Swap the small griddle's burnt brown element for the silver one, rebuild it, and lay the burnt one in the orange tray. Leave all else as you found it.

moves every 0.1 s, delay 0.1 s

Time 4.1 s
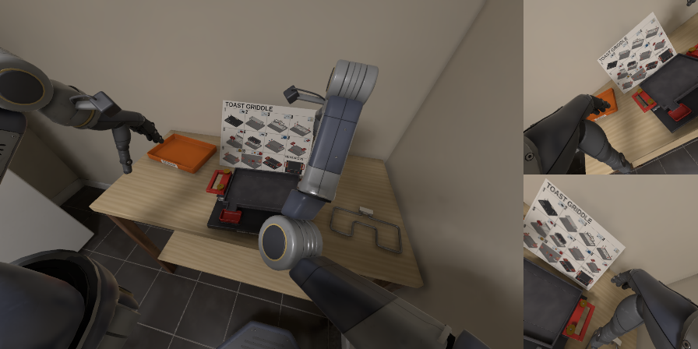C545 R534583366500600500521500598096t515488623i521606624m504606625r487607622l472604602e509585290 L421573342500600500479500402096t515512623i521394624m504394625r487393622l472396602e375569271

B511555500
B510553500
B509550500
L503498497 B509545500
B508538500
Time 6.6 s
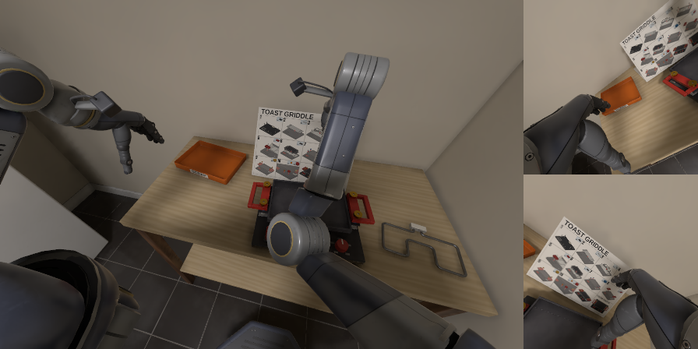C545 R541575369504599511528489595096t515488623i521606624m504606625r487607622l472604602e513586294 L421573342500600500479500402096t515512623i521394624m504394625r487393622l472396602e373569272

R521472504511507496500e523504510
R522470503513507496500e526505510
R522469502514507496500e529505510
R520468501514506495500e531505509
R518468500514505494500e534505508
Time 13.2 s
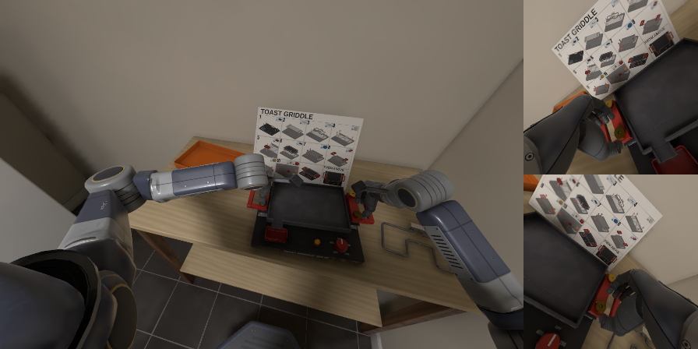C545 R572624339499600496515504599040t515520624i521574626m504575625r488575622l473577609e605605253 L495624350499600497485497401040t515481625i521426626m504426625r488425622l473423609e413582319

hold
hold
hold
R505503498 L507503498
R511508497501500499500 L516507496
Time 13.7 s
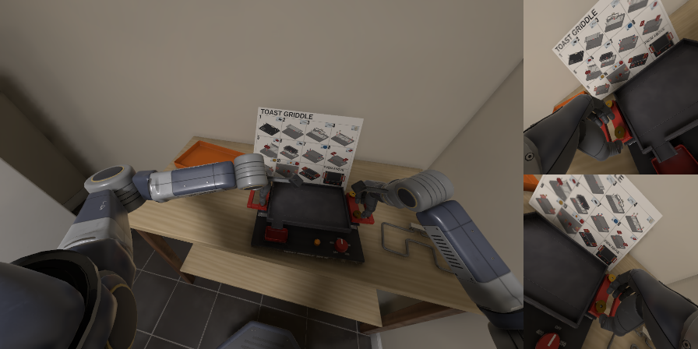C545 R573625338499600496515504599040t515520624i521574626m504575625r488575622l473577609e606605252 L496624350499600497485497401040t515481625i521426625m504426625r488425622l473423609e414582320

R515512496 L522511495499500500500
R515513495 L523513495
R510513497 L516514496e516504504
R502512497500500500500 L505514496
R492507493 L492508493
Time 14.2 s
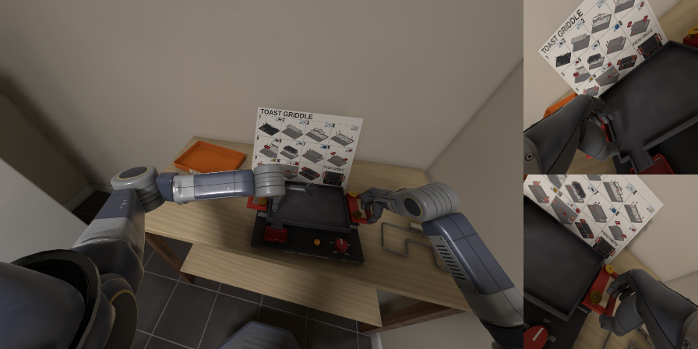C545 R578631337500600497515503599040t515520624i521574626m504575625r488575622l473577609e604608246 L505631348499600496485496401040t515481625i521426625m504426625r488425622l473423609e422584322

R481501489 L481502489
R463499495e495503514 L463499495e466500486
R451499504e493500529 L452499504e455497479
R460499509i501494499 L461500509r499506499
R485498510m501495499 L485500509m499504499r500501500
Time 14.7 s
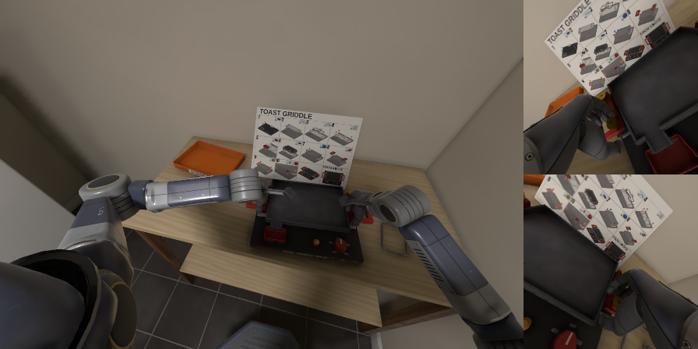C546 R562632337500600497515503599040t515520624i521574625m504576625r487577622l473577609e600610253 L489632348500600496484496401042t515481625i521423626m504424625r488425622l473423609e406585314

R529498503m500499500 L528499503m500501500
R559500494i500501500e512497470 L559499495e557500527
R541501488e508499475 L542500488e538499517
R501500487 L501499487e499499500
R463498495 L462499495e465501485
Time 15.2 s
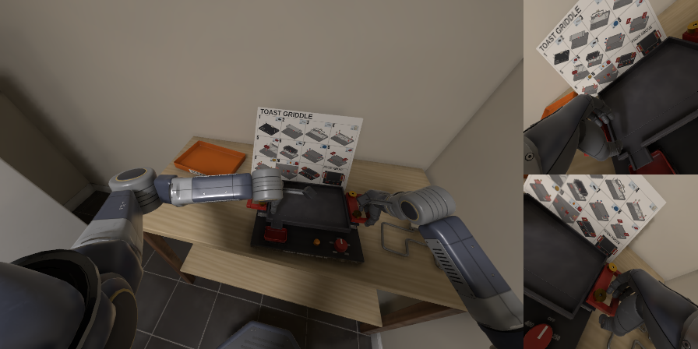C545 R576633336499600497515503599040t515520624i521574625m504575625r488575622l473577609e602609245 L503632346499600496485496401040t515481625i521425626m504425625r488425622l473423609e419585321

R446497504 L446499505e453500477
R457499510i500495500 L459500509r499505499e468498483
R486499510i500498500m501496499 L487500509m499504499
R531499502 L531499503
R560500494 L560499494e556501527
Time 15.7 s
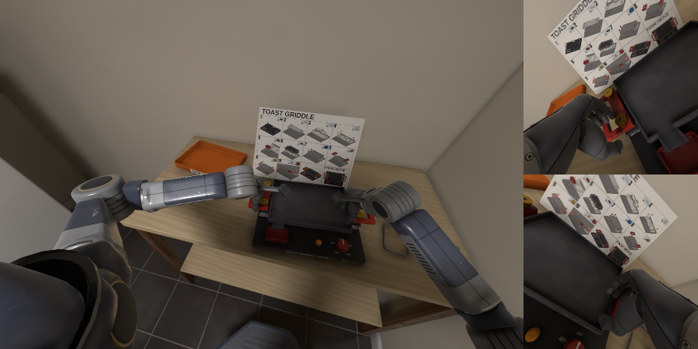C545 R568632338501600497515503599040t515520624i521574625m504575625r488575622l473577609e604610252 L495632349500600496484496401040t515481625i521425626m504426625r487425621l473423609e413585317

R541500488 L541499487e537500516
R500500487 L500499487e499500499
R462498495 L462500495e466502485
R446498504 L446499505e453499478
R457499510 L458501510
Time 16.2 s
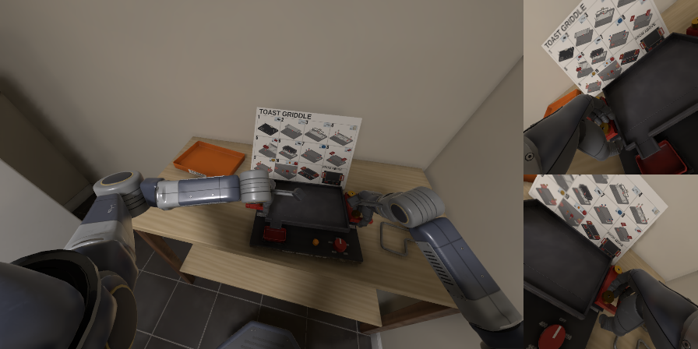C545 R565632336500600497516503599042t515520624i521575625m504578626r487576622l473577609e600611251 L492631347500600497484497401044t515481625i522422626m504423626r488424621l473423609e408585316

R486499510 L486500509
R531499502e508494489 L531499502
R560500494e513495470 L560499494
R541500488 L541500487
R500500487 L500499487
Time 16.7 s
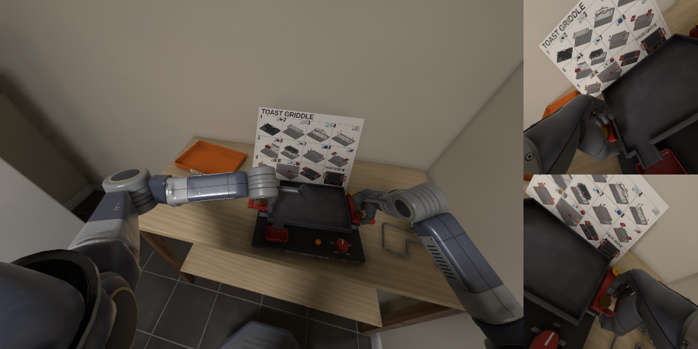C545 R577632337500600497516503599040t515520624i521574625m504574625r488575622l473577609e603609248 L504632348499600496484496401040t515481625i521425626m504426625r487425621l473423609e418585321

R462498494 L462499495
R446497504 L446499505e453498478
R457499510 L459501510m500501500e467495484
R486499510 L486500509
R531499503e508495489 L531499502
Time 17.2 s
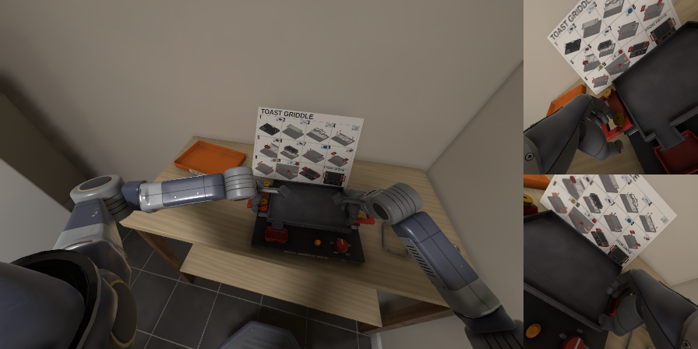C545 R563632338500600497515503599040t515520624i521574625m504575625r487575622l473577609e602610254 L490632349500600496484496401040t515481625i521425626m504426625r487425621l473423609e408584314

R559500494e514496471 L560499494
R541500488e508500475 L541499488
R500500487e499504491 L500499487
R462498494e493504512 L462499495
R446497504e490501528 L446499504
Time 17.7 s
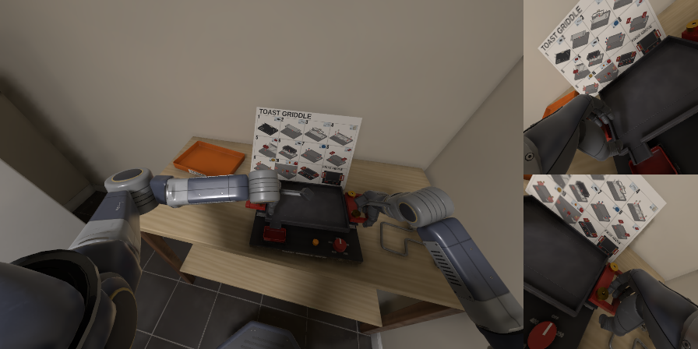C545 R573632335500600497516503599041t515520624i521576625m504574625r488575622l473577609e601610245 L500631345499600497484496401040t515481625i521425626m504426625r488423622l473423609e417585321

R457499510e492498528 L458501510
R486500509 L481501510
R531499502 L497499506
R561500495
R547500494e510497478
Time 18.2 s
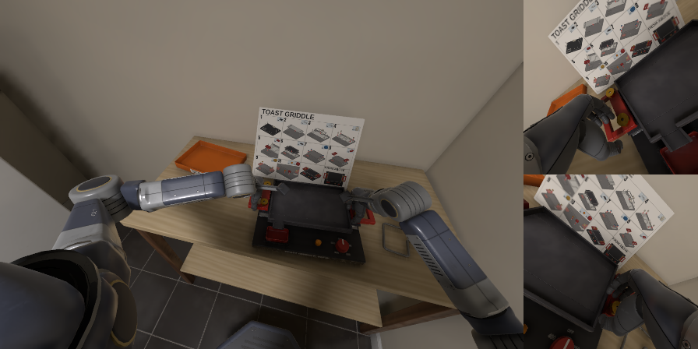C545 R571632338500600497515503599040t515520624i521574625m504574625r488575622l473577609e602610252 L488632350500600496484496401040t515481625i521425626m504426625r487425621l473423609e407585314

R517499497
hold
hold
hold
hold
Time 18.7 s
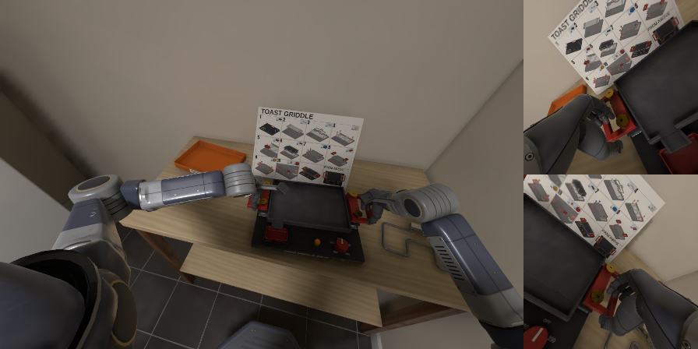C545 R579632337500600497515503599040t515520624i521574625m504574625r488575622l473577609e605609246 L488632350500600496485496401040t515481625i521425626m504426625r487425621l473423609e406584314

hold
L501500499
hold
hold
hold
R492499493 L533499495e532501517
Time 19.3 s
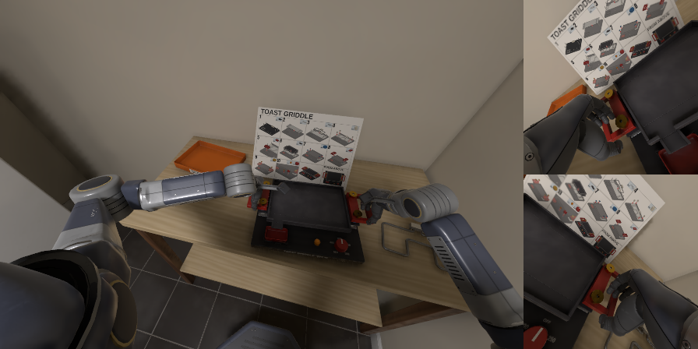C545 R579632337500600497515503599040t515520624i521574625m504574625r488575622l473577609e604609246 L488632350499600496485496401040t515481625i521425626m504426625r487425621l473423609e406584314

R481499488 L560499491e559500528
R465500495 L540500486e539500517
R452501504 L499499487
R460500508 L464499495
R484498509 L448499504e454499478
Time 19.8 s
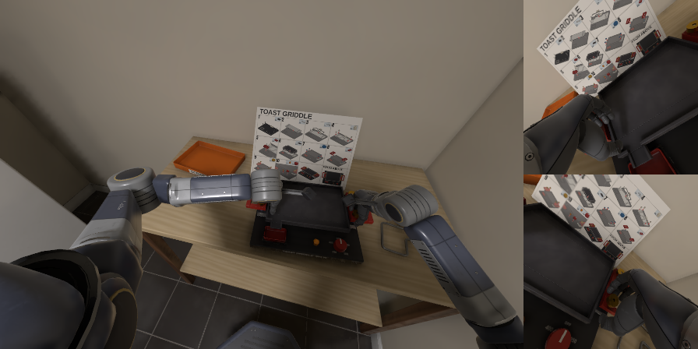C545 R565632336500600497516503599042t515520624i521575625m504578626r487576622l473577609e600611251 L501632346499600496485496401040t515481625i521425626m504426625r487425621l473423609e417585321

R527498503 L460500508e467496483
R557499494 L488500508
R540499487 L533499503
R502500487 L560499495e557501527
R467501496e496502513 L538500489e537500516
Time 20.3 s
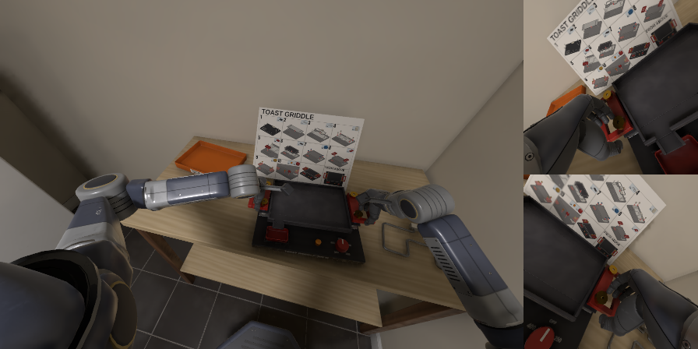C545 R577632336500600497515503599040t515520624i521574625m504574625r488575622l473577609e603611246 L498632349500600496484496401040t515481625i521425626m504426625r487425621l473423609e419585321

R450500505e493499528 L497499488e499500500
R458499509 L461499495e467502485
R483498509 L447499503e454498478
R527498502 L461500508
R557499494 L490500509
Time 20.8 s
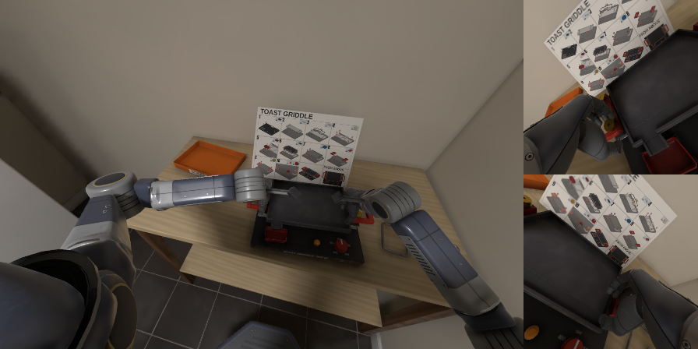C546 R564632338500600497515503599040t515520624i521574625m504574625r488575622l473577609e602610252 L490631347500600497485496401043t515481625i522422626m504425626r487425621l473423609e407584314

R540500488 L533499503
R501500487e501502491 L559499494e556501527
R467500496e496501512 L537500488
R451500505i500499500e491500528 L497500488
R458499509 L462499495
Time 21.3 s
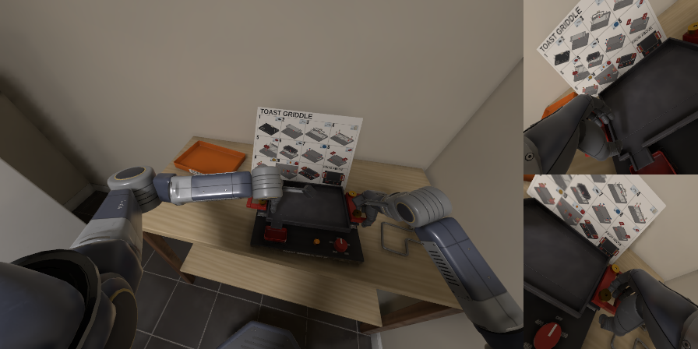C545 R571632335500600497516503599042t515520624i521578625m504574625r488575622l473577609e601610247 L503631347499600496485496401040t515481625i521425626m504426625r487425621l473423609e420584322

R483498509 L448499504
R527498502 L461500508e467497483
R557499493 L489500508
R539500487 L532499503
R501500488 L559499495e557501527
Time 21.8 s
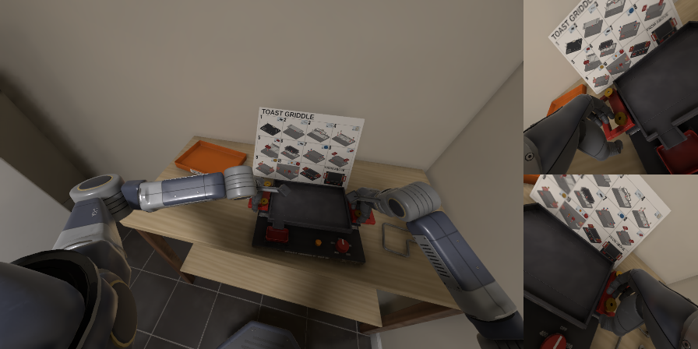C545 R575631338500600497515503599040t515519624i521574625m504574625r488575622l473577609e604610248 L490632349500600496484496401041t515481625i521425626m504426625r487425621l473423609e408584315

R467500496e496502513 L538500489e538499517
R450500505e492499528 L497499488
R458499509e493497527 L462499495
R483498509 L447499503
R527498502 L462500508
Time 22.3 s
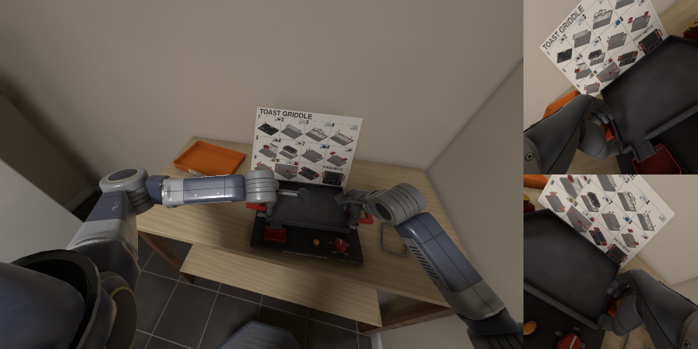C546 R562632337500600497515503599040t515519624i521575625m504575625r487576622l473577609e600610253 L497631346499600497484497401041t515481625i521425626m504424626r488423622l473423609e414584319

R557499493 L492500508
R540500487 L534499503e530499517
R502501488 L559499495e556499527
R467501496e496501512 L537500489e537500516
R450499505e493499528 L497500488e499501499
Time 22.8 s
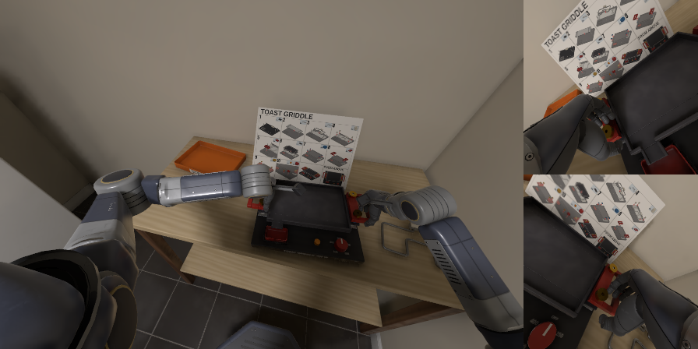C545 R575631335500600497515503599040t515519624i521575625m504574625r488575622l473577609e602611246 L501631349499600496484496401040t515481625i521425626m504426625r487425621l473423609e418584321

R458499509e493498528 L462499494e467501486
R482498509 L447499503e453500477
R515498505502500500500 L463500508e467498483
R536499499504500500500 L489500509500500500500
R530501497 L512499506502500500500
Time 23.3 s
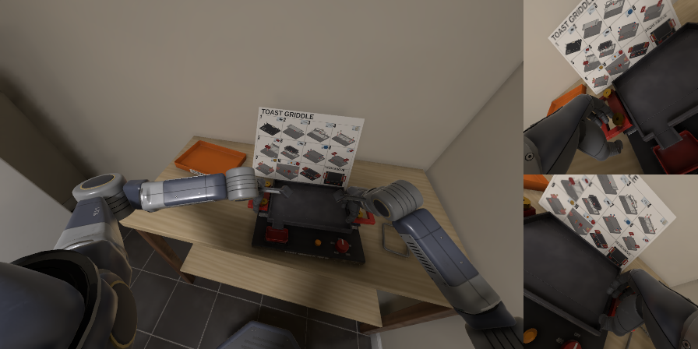C545 R566631339500600498515502599040t515519624i521574625m504574625r488575622l473577609e602610253 L490631348500600496485496401041t515481625i521424626m504425625r487425621l473423609e408584314

R512503498 L523499502503500500500
L516501500503500500500
L504502500
hold
L498500498
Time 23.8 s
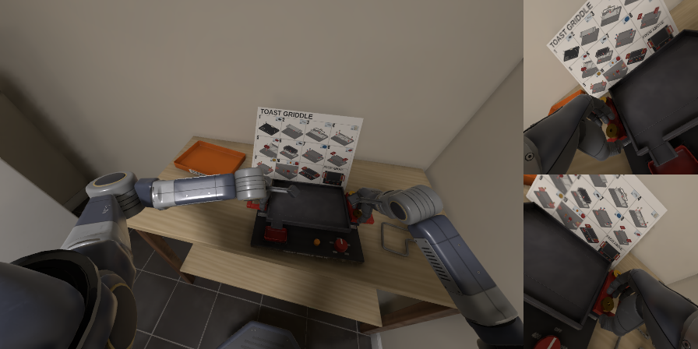C545 R572632339500600500515500599040t515519624i521574625m504574625r488575622l473577609e602611248 L495632350500600500485500401040t515481625i521425626m504426625r487425621l473423609e412585317

hold
hold
Rt500504500i500496500m500496500r500495500l500497500 Lt500495500i500505500m500504500r500504500l500503500
Rt500511500i500488500m500488500r500488500l500489500 Lt500487500i500512500m500512500r500512500l500511500
Rt500511500r500488500l500489500 Li500512500m500512500l500511500
